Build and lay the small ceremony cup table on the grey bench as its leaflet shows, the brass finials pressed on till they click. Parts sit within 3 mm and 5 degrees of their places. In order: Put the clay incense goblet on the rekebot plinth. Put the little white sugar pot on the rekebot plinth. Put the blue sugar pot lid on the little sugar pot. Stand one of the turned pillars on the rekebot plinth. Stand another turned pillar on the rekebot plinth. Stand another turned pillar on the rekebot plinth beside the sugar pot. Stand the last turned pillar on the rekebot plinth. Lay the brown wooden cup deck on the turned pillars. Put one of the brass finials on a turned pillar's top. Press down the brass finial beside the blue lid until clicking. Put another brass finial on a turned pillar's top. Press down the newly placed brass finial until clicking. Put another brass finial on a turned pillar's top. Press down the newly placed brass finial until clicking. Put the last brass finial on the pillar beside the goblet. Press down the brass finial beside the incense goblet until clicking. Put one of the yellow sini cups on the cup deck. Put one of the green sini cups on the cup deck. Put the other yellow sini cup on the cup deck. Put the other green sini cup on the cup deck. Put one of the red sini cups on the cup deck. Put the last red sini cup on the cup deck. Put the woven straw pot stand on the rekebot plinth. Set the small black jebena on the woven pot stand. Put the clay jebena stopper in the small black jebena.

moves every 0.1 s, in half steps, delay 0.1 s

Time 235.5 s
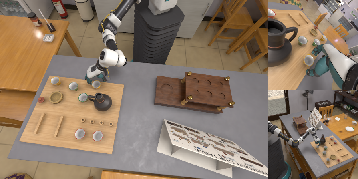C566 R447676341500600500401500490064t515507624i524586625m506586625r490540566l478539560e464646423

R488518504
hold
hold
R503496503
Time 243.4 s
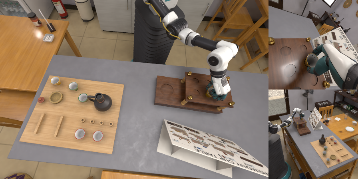C566 R614655315500600499556499417044t515516624i524575626m506575625r490542556l478542551e569629404

Rt500504500i500498500m500498500
Rt500499500i500501500m500501500
Rt500497500i500503500m500503500
Rt500495500i500505500m500505500
Rt500490500i500511500m500511500r500500503l501498502
R500496503500500500500t500494500i500509500m500509500r500499504l500499503
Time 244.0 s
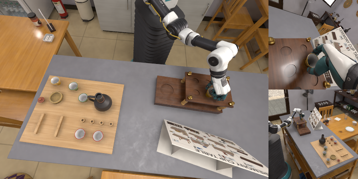C566 R614655315500600500556500417057t515510625i524581626m506581625r490542557l478542551e569629404

Rr500500505l501498506
R500492503r500500504l500499503
R500474503t501501500r500500504l501498503
R495454504l501499503
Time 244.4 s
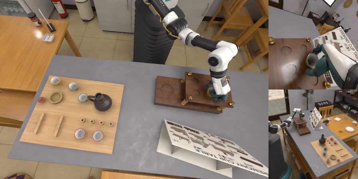C566 R614654315500600500556500417065t515507624i524587626m506586625r490542562l478539556e569628404

R475448504500504500500
R450456505500510500500r500499502
R418474504500516500500l500500501
R396486504500520500500
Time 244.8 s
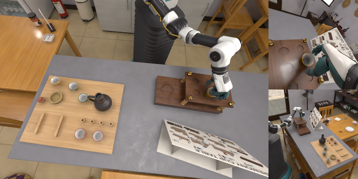C566 R608647315500600500553499415064t515507624i524587626m506586625r490541565l479539559e566631403

R383496505501522502500r500499501
R380496504501522502500
R380498504501522502500
R381496506500522500500
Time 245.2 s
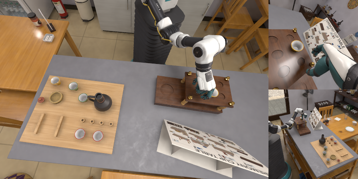C566 R585646315500600500540500408064t515507624i524587626m506586625r490540566l479539559e556641401

R383498505500522500500
R383496505501522502500
R383496505501522502500
R383496505501522502500
